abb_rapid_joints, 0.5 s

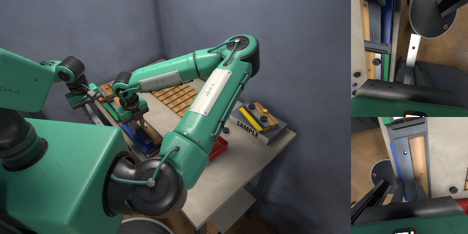R joints 109 25 -104 126 -80 75 48, 399 -43 70, 0 0 -100, 77 -64 0, 31. L joints 92 43 -79 131 99 -98 -41, 406 146 118, 0 0 -100, -77 64 0, 21. Torso joints 550. Base. Camera -114 -359 652, 70 21 -68, 21 -97 -9
T_ROB_R: MoveAbsJ [108.8,25.0,-104.4,126.0,-79.7,75.2,47.5], vmax, fine, tool0;
T_ROB_R: g_MoveTo 31.3;
T_ROB_L: MoveAbsJ [92.5,43.3,-79.3,131.2,99.5,-98.3,-40.9], vmax, fine, tool0;
T_ROB_L: g_MoveTo 21.2;
Set_torso [549.6];
Set_base [0.0,0.0,0.0];

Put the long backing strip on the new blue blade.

T_ROB_R: MoveAbsJ [107.8,25.0,-105.1,126.4,-81.5,74.4,48.1], vmax, fine, tool0;
T_ROB_R: g_MoveTo 22.1;
T_ROB_L: g_MoveTo 12.2;
